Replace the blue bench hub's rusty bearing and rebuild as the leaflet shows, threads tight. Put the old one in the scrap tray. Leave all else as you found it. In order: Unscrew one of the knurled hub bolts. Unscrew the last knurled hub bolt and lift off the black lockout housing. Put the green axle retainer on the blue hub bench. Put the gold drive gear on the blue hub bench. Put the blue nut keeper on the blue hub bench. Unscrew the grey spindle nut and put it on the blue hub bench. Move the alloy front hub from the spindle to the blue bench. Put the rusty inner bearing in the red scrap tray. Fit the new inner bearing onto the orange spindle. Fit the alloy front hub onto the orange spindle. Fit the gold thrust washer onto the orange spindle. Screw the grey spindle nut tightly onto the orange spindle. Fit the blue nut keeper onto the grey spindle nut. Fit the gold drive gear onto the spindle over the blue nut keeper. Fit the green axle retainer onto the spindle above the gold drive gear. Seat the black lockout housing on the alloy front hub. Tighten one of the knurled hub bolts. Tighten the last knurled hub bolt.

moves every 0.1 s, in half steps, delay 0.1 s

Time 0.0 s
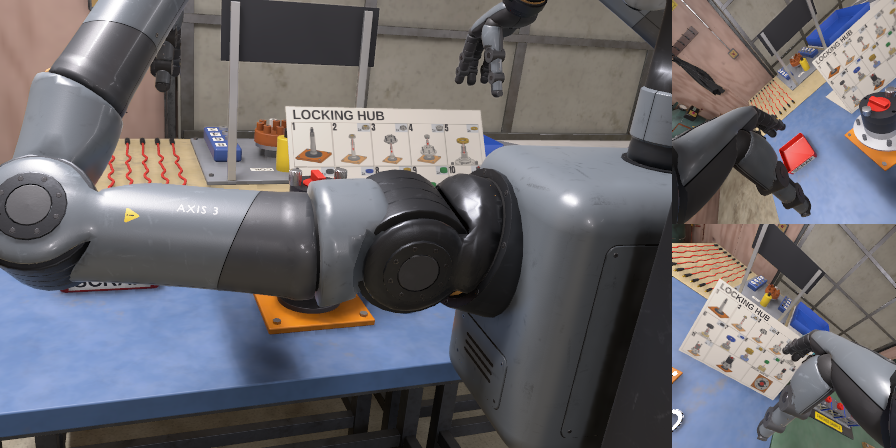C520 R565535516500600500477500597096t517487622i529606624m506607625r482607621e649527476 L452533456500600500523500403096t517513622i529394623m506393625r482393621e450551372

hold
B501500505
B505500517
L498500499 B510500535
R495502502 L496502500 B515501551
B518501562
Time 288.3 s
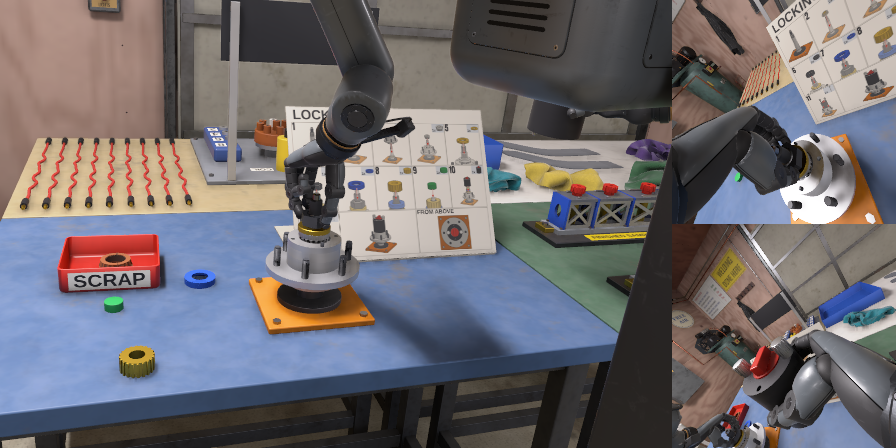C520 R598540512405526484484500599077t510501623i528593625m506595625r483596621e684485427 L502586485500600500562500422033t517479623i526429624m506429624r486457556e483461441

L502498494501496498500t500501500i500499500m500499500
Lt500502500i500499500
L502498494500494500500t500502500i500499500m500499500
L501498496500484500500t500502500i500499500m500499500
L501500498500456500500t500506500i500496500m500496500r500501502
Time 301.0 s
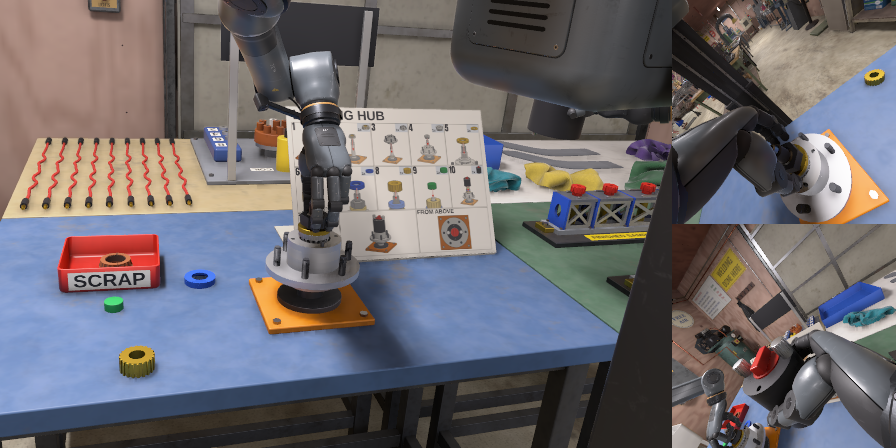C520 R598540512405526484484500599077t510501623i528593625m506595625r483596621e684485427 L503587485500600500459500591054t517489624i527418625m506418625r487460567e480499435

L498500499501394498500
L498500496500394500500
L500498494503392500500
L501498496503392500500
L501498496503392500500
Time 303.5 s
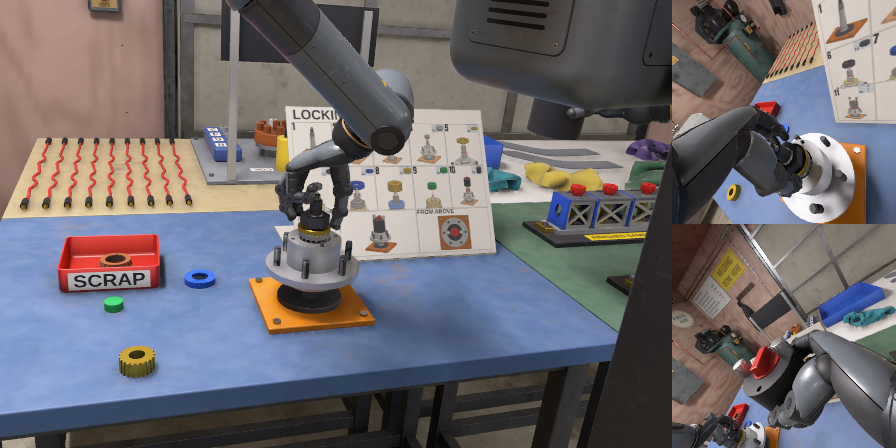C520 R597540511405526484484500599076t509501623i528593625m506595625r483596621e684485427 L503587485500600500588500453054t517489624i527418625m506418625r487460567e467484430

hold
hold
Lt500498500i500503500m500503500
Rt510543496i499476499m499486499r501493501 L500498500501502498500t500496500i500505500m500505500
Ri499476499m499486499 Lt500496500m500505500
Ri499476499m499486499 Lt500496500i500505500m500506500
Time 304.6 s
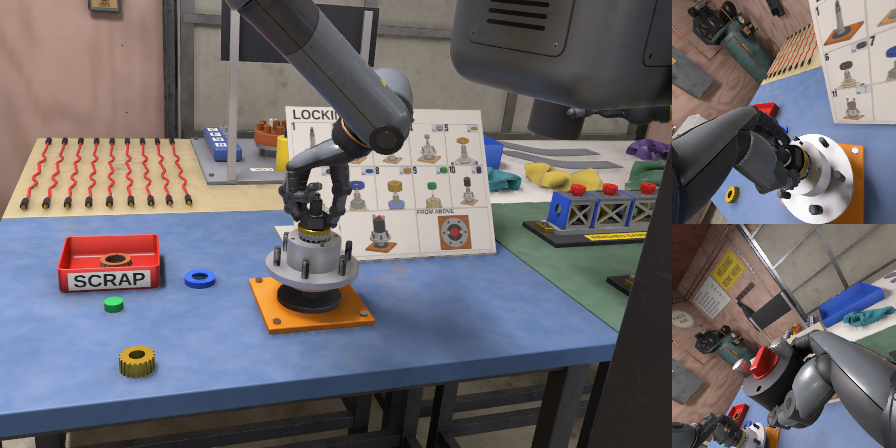C520 R598540511405526484484500599077t509501623i528593625m506595625r483595621e684485427 L503587485500600500587500451038t517481624i526426625m506427625r487460567e467483429

Ri499476499m499487499 L503498497500550500500t500493499i500506499m500505499e485470490
Ri499476499m499487499 L500498497502576501500t501479495i499515498m500514497r500500498
Ri499476499m499487499 L500498497501598498500t503466488i498522495m500520493r500500497e456478453
Ri499476499m499487499 L500500497501608498500t504465488e449492436
Ri499476499m499487499 L498498496500610500500t505462485i498521494m500519492r500500497e455496436
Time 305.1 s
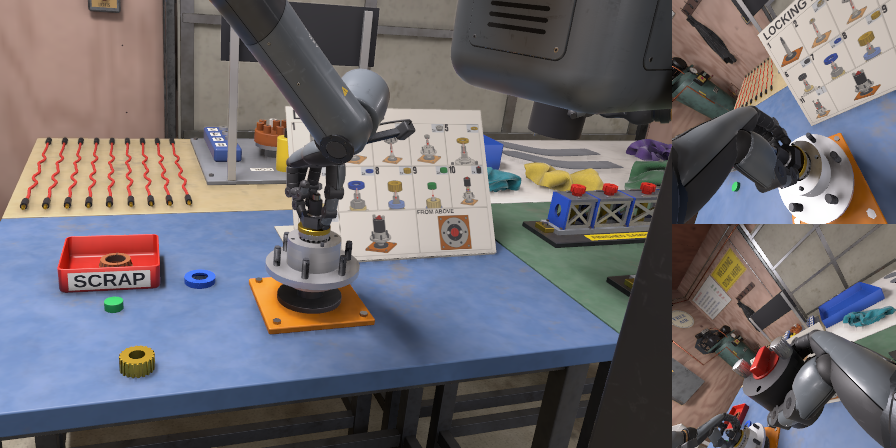C520 R598540512405526484484500599077t509501623i528593625m506595625r483595621e684486427 L503587485500600500546500411033t516479624i526428625m506429625r487460565e460477423

Ri499476499m499487499 L497498497500610500500r500500497
Ri499476499m499487499 L497498497501610498500
Ri499476499m499487499 L498498499500610500500r500500497
Ri499476499m499487499 L496498499500608500500e498532490
Ri499476499m499487499 L496500499500608500500
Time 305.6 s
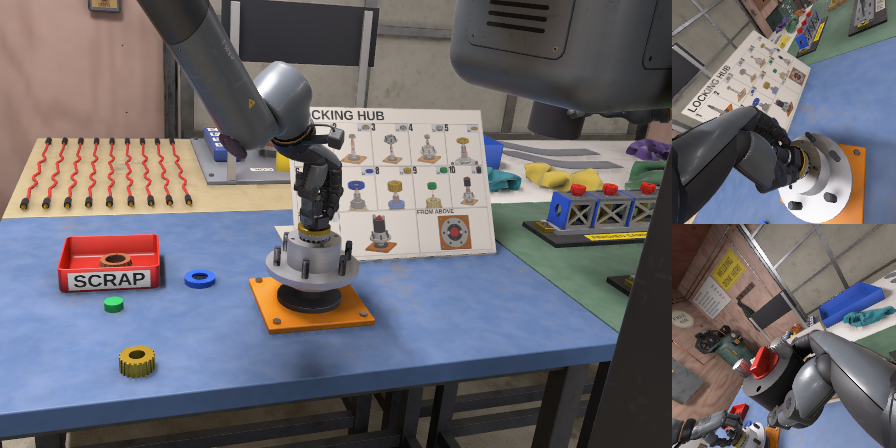C520 R598540511405526484484500599077t509501623i528593625m506595624r483595621e684485427 L503587484500600500446500416032t518478624i526429625m506430624r487460561e453478412

Ri499476499m499487499 L494500500500608500500t503463486r500499497
Ri499476499m499487499 L496500502500608500500
Ri499476499m499487499 L496500502500608500500
Ri499476499m499487499 L497500503500610500500
Ri499476499m499487499 L499500504499610502500r500498499
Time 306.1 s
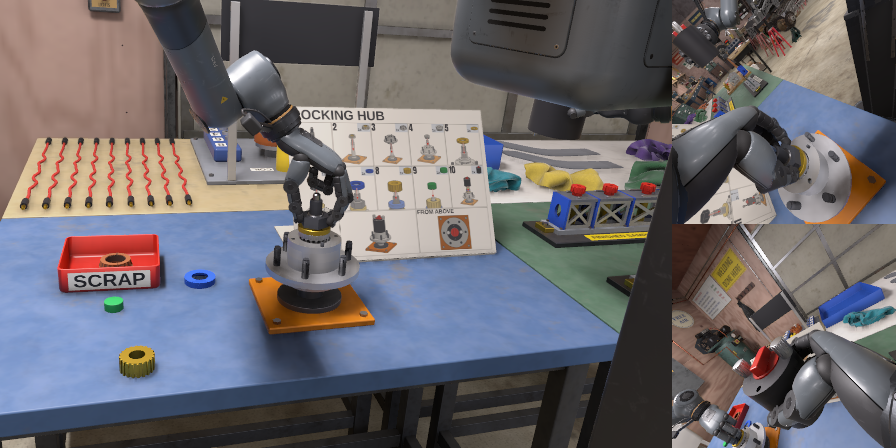C520 R598540511405526484484500599077t509501623i528593625m506595624r483595621e684485427 L503587484500600500400500504032t518478623i526429625m506430624r487459557e460487421

Ri499476499m499487499r501493501 L499500504500608503500
Ri499476499m499487499 L500500503502608501500
Ri499476499m499487499 L502498504502610501500
Ri499476499m499487499r501494500 L503498503502610501500
Ri499476499m499487499 L503498503502608501500
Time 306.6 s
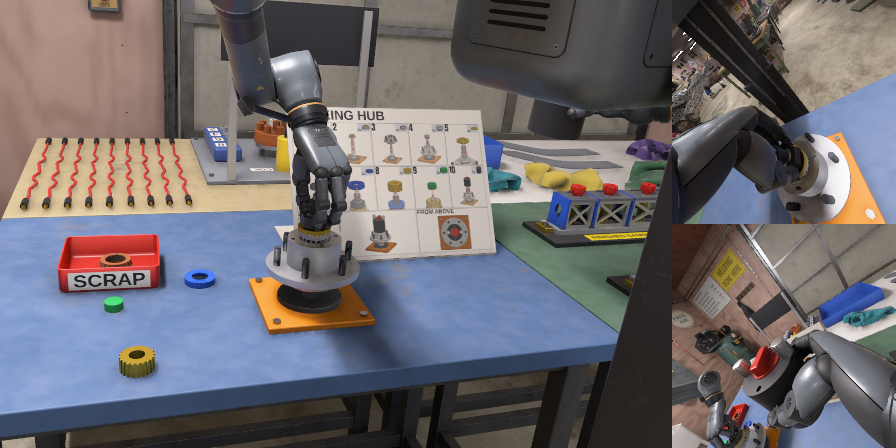C520 R598540511405526484484500599077t509501623i528592625m506595624r483595621e684485427 L502587485500600500453500588032t517478623i526429625m506430624r486457556e481491438

Ri499476499m499487499 L504498501502606501500e539484525
Ri499476499m499487499 L504498501500586500500
Ri499476499m499487499 L506498500500564500500e510484506
Ri499476499m499487499 L506498500503550500500
Ri499476499m499487499 L506498500503542500500
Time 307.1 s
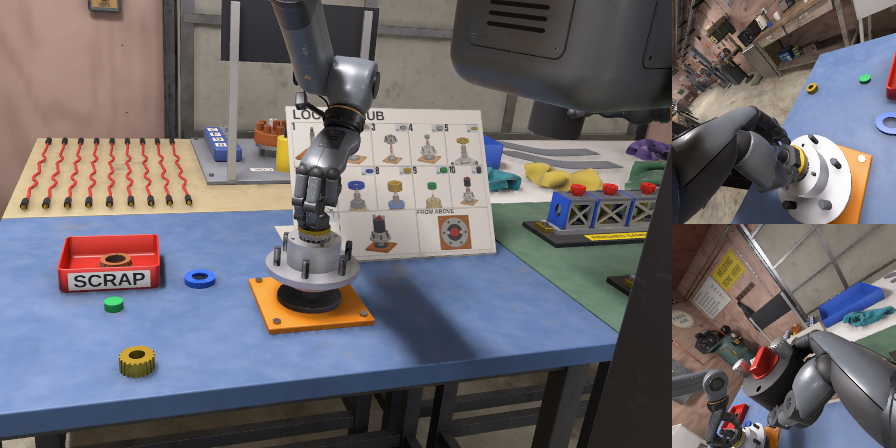C520 R598540512405526484484500599077t509501623i528592625m506595624r483595621e684486427 L502587485500600499536501593032t518478624i526429625m506430624r486457556e490487444

Ri499476499m499487499 L504498498500540500500
Ri499476499m499487499 L504498498500538500500e496492499
Ri499476499m499487499r501493501 L504498498501538498500t501463486
Ri499476499m499487499 L504498498501538498500
Ri499476499m499487499 L504498498500540500500
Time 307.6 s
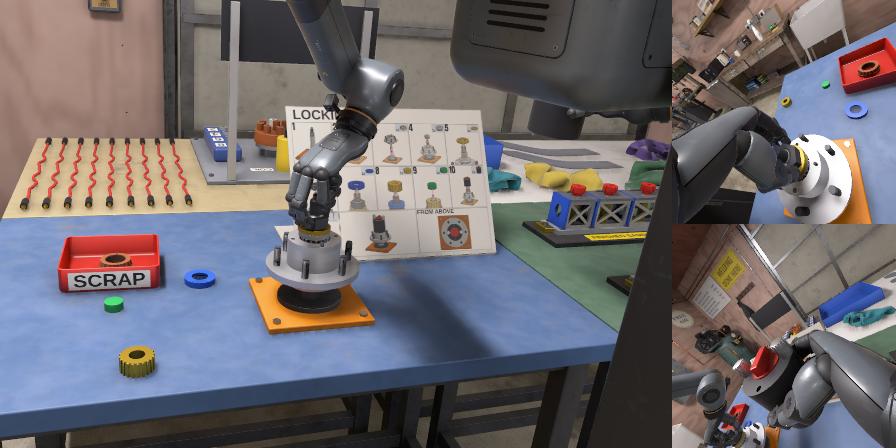C520 R598540512405526484484500599077t509501623i528592625m506595624r483595621e684485427 L502587485500600500568500573032t520478624i526429625m506430624r486457556e490483444

Ri499476499m499487499r501494500 L503498497500538500500t497464486e493488499
Ri499476499m499487499 L503498497500528500500
Ri499476499m499487499 L503498497501520498500
Ri499476499m499487499 L501498498501518498500t492465486e496494499
Ri499476500m499487500 L500498497500494500500
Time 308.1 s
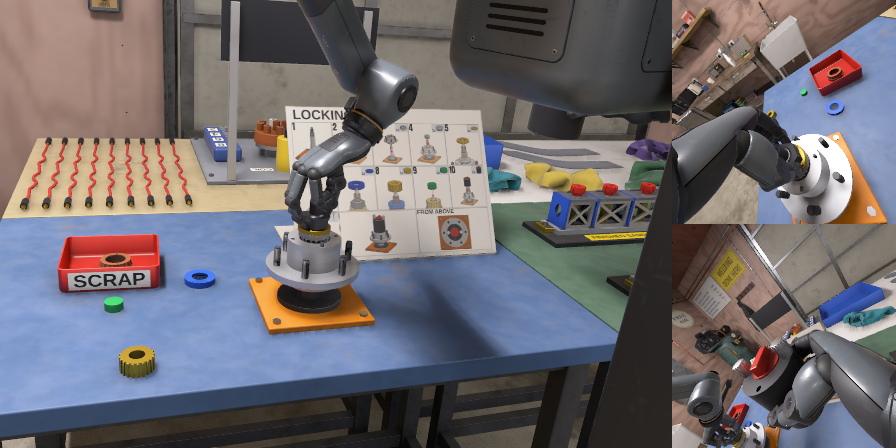C520 R598540512405526484484500599077t510501623i528592625m506595624r483595621e684486427 L502587485500600500585500552029t525476623i526430625m506430624r486457556e489480444

Ri499476500m499487500r501493501 Lt489465486i499519494
Ri499476499m499487499
Ri499475499m499486499
R501494496t509542496i499475499m499486499r501494500
Ri499475499m499487499 Lt490465486
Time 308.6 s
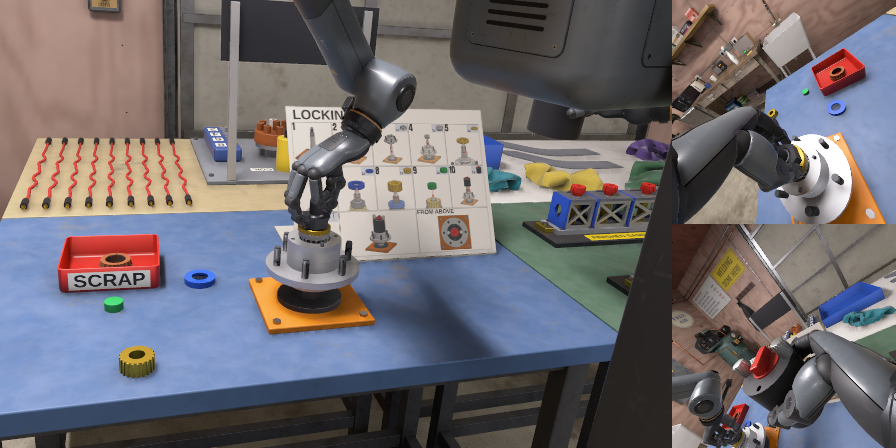C520 R598540512405526484484500599077t510501623i528593625m506595625r483595621e684485427 L502587485500600499583500556029t523476623i526431624m506430624r486457556e489482444

Ri499476499m499487499 Lt494467488i499516496m500517494
Ri499476499m499487499 Lt495485496i500507498m500508497
Ri499476499m499487499r501493501 L501498496502500501500t500501500i500499500m500501500
Ri499476499m499487499 L501498496503498500500m500499500
Ri499476499m499487499 Lt500501500i500499500m500498500
Ri499476499m499487499r501494500 L503496497500498500500t499501500i500498500m500498500
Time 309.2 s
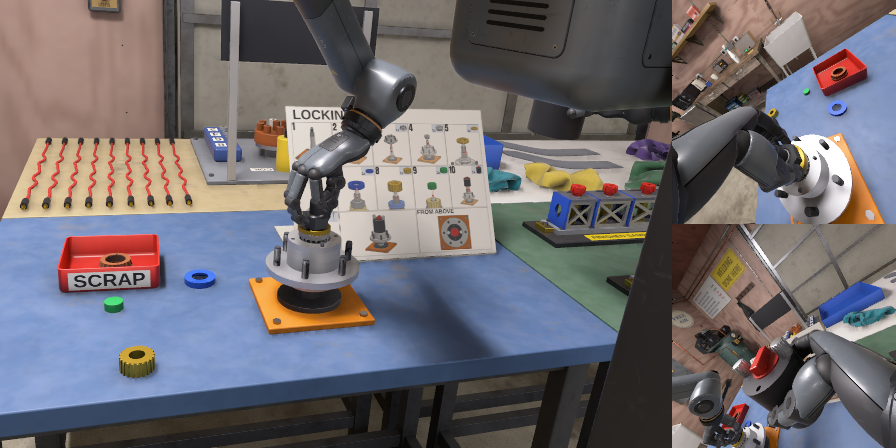C520 R598540512405526484484500599077t510501623i528593625m506595625r483595621e684485427 L502587485500600500582500557033t524478624i526429625m506429625r486457556e489482444

Ri499476499m499487499 L503494497500492500500t499503500i500496500m500496500
Ri499476499m499487499 L500496497500476500500t496510500i501490500m500490500r500502504
Ri499476499m499487499 L498496496500458500500t495514500i502484500m500486500r500503506
Ri499476499m499487499r501493501 L498496496501434498500t495514500i501485500m500487500r500502507
Ri499476499m499487499 L497496497501412498500i501492500m500493500r500501506
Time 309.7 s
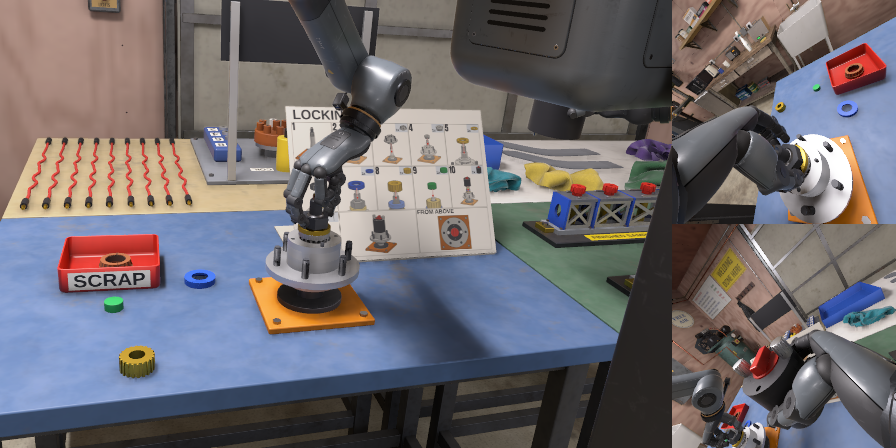C520 R598540511405526484484500599077t510501623i528593625m506595625r483595621e684485427 L503586485500600500571500571052t521487624i527419625m506419625r487459559e489484444

Ri499476499m499487499 L496498499500398500500t498504500i500499500r500500505
Ri499476499m499487499r501494500 L497498497500394500500
Ri499476499m499487499 L498496496501396498500
Ri499476499m499487499 L498496496501396498500
Ri499476499m499487499 L497496497501396498500e440510463
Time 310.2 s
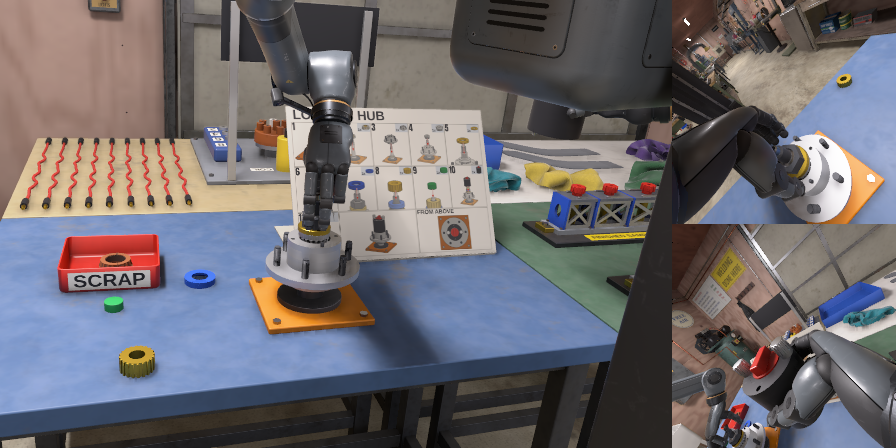C520 R598540512405526484484500599077t510501623i528593625m506595625r483595621e684485427 L502585485499600500485500599067t517496624i527411625m506412625r487460566e484494439

Ri499476499m499487499 L497496497501396498500
Ri499476499m499487499 L498496496501396498500
Ri499476499m499487499r501493501 L498496496501396498500
Ri499476499m499487499 L500496494501396498500
Ri499476499m499487499 L501496496501396498500
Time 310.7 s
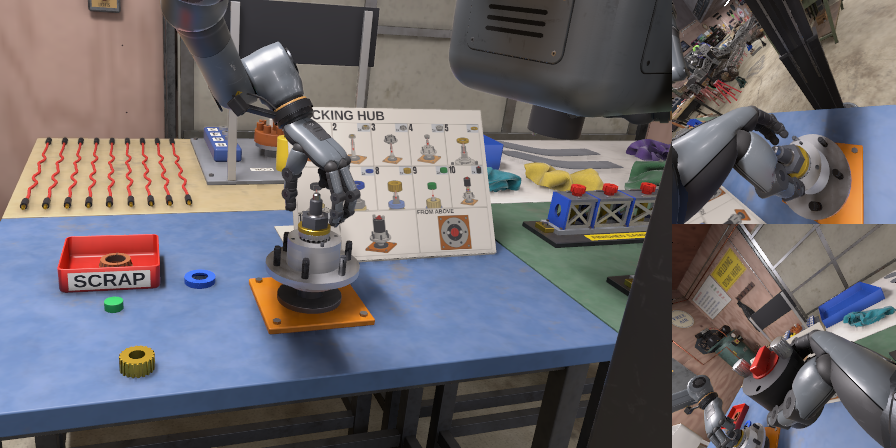C520 R598540512405526484484500599077t510501623i528593625m506595625r483595621e684486427 L502585485499600500408499540067t517496624i527411625m506412625r487460566e465496424

Ri499476499m499487499r501494500 L501496496501394498500
Ri499476499m499487499 L501496496502394501500
Ri499476499m499487499 L503494497502400501500
Ri499476499m499487499 L504494498503406500500e480434486
Ri499476499m499487499 L507496498503416500500
